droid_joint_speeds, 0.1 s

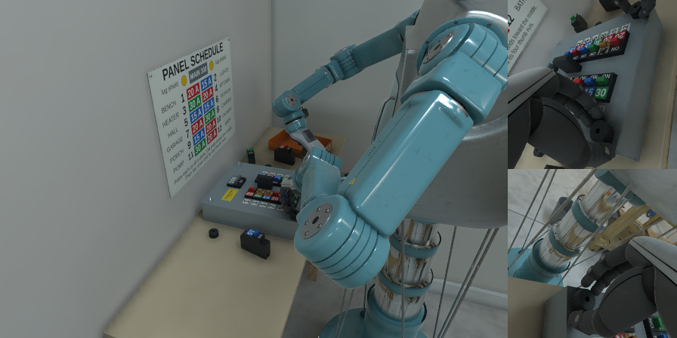R joints 59 31 -87 92 99 -77 -95, 305 -103 74, -1 0 -100, -87 50 1, 32, tips 16 23 125, 24 70 126, 6 70 126. L joints 37 50 -82 128 15 -56 46, 303 108 73, 0 0 -100, -75 66 0, 31, tips 15 -24 124, 24 -70 125, 6 -70 125. Torso joints 451. Base. Camera 137 806 631, 32 -80 -51, -94 -35 -3

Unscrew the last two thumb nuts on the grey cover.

[0.04, 0.00, 0.04, -0.12, 0.06, -0.08, -0.11, 0.67, 0.000, 0.000, 0.000, 0.000, 0.000, 0.000, 0.000, 0.000, 0.000, -0.04, 0.15, 0.01, 0.16, -0.03, 0.00, 0.02, 0.68, 0.000, 0.000, 0.000, 0.000, 0.000, 0.000, 0.000, 0.000, 0.000, 0.000, 0.000, 0.000, 0.00]
